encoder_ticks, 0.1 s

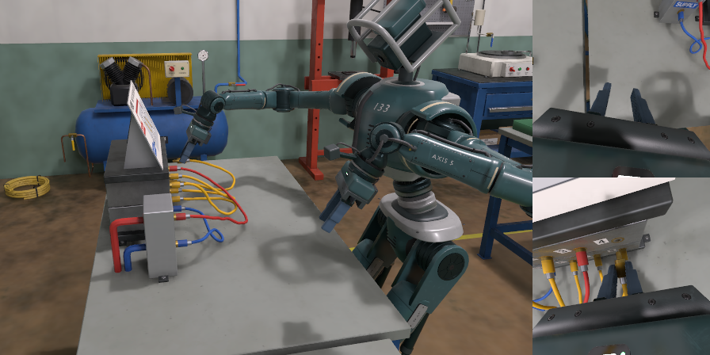R joints 76 57 -71 88 67 -70 32, 604 -350 994, 50 0 -87, -1 -100 -1, 16. L joints 108 98 -91 138 87 -75 27, 362 336 1070, 50 -13 -86, -24 -97 0, 36. Torso joints 410. Base. Camera 703 1190 1517, -22 -91 -36, -97 24 1
2908,2697,1236,3049,2810,1251,2413,16,3273,3169,1016,3619,3040,1192,2356,36,410,0,0,2048

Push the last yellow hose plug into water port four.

2908,2693,1236,3041,2810,1252,2409,8,3273,3169,1016,3619,3040,1192,2355,36,410,0,0,2048
